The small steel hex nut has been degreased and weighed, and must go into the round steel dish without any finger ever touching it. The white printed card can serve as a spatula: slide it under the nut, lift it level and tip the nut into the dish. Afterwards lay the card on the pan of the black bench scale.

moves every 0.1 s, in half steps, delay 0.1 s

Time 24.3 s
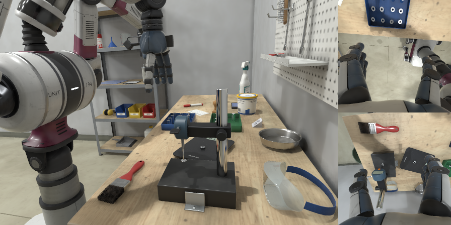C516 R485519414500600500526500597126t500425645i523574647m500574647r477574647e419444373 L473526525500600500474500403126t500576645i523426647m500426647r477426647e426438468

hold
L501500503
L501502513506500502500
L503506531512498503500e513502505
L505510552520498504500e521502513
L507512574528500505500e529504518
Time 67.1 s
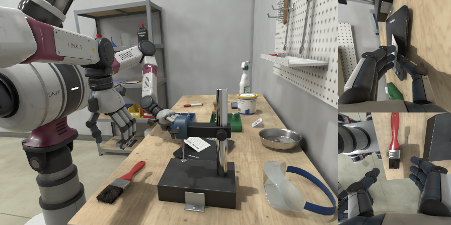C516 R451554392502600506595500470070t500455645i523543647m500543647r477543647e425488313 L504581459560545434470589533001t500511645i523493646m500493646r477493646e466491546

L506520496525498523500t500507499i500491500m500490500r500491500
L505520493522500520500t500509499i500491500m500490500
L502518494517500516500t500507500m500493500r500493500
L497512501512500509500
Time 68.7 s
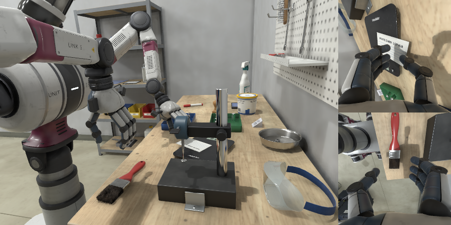C516 R451554392502600506595500470070t500455645i523543647m500543647r477543647e425488313 L506579458544575451449566556020t500520645i523482647m500482646r477482646e466465522

L528518468
L514512486
L508504490
L511502487
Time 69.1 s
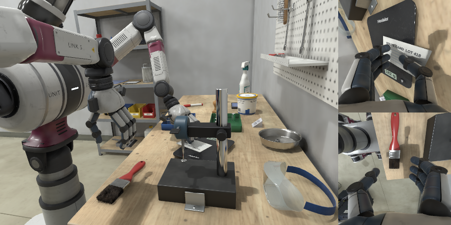C516 R451554392502600506595500470070t500455645i523543647m500543647r477543647e425488313 L513582450543577452448564557018t500519644i523482647m500482646r477482646e471467512

L515502484
L520502478t500502501
L526502474
L528502468
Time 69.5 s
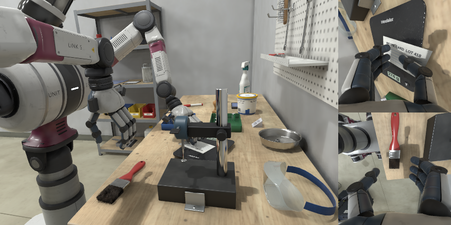C516 R451554392502600506595500470070t500455645i523543647m500543647r477543647e425488313 L516582447543577452448564556018t500518644i523482647m500482646r477482646e473468509

L529502471t500503502
L522502477
L516498483t500504502
L507480492
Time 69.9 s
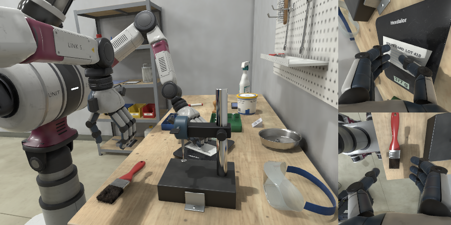C516 R451554392502600506595500470070t500455645i523543647m500543647r477543647e425488313 L522582440543577452448564557018t500518645i523482647m500482646r477482646e475469503

L499458502t500504501
L484434517499500497500t500501500
L472422532497500497500t500499499
L466420538495500496500
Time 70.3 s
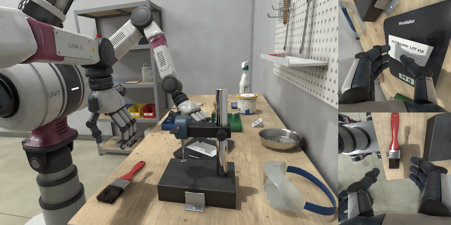C516 R451554392502600506595500470070t500455645i523543647m500543647r477543647e425488313 L520571442544576452449565556021t500521646i523482647m500482646r477482646e466460508

L464422542495500496500
L462422541495500496500
L463424539495500496500
L470440531497500497500
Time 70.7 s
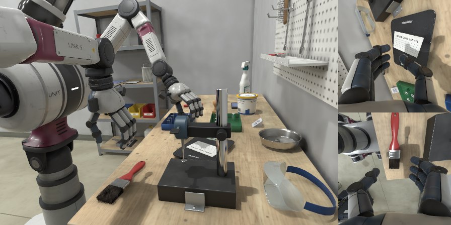C516 R451554392502600506595500470070t500455645i523543647m500543647r477543647e425488313 L513557449546573449451569554020t500520645i523482647m500482646r477482646e454452518

L480460522
L491480512498500499500
hold
L500498500
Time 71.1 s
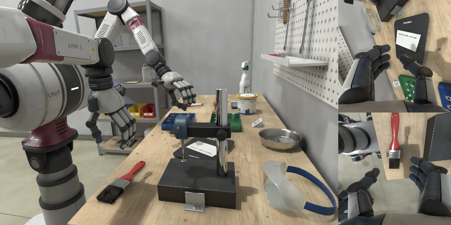C516 R451554392502600506595500470070t500455645i523543647m500543647r477543647e425488313 L509547454548571448452571552020t500520645i523482647m500482646r477482646e443448525

hold
hold
hold
hold
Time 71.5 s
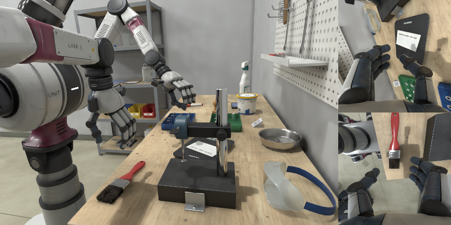C516 R451554392502600506595500470070t500455645i523543647m500543647r477543647e425488313 L508547454548571448452571552020t500520645i523482647m500482646r477482646e443448525

hold
hold
hold
hold
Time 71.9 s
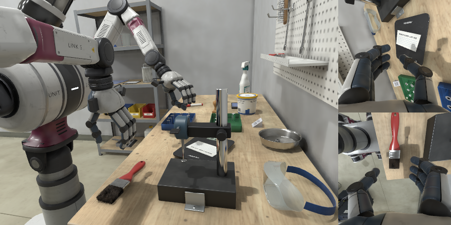C516 R451554392502600506595500470070t500455645i523543647m500543647r477543647e425488313 L509547454548571448452571552020t500520645i523482647m500482646r477482646e443448525

hold
hold
hold
hold
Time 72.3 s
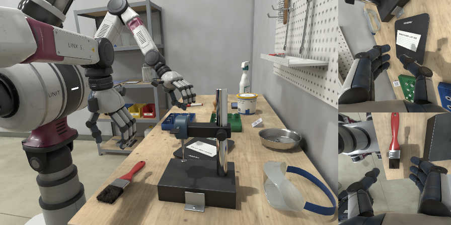C516 R451554392502600506595500470070t500455645i523543647m500543647r477543647e425488313 L509547455548571448452571552020t500520645i523482647m500482646r477482646e443448525

done
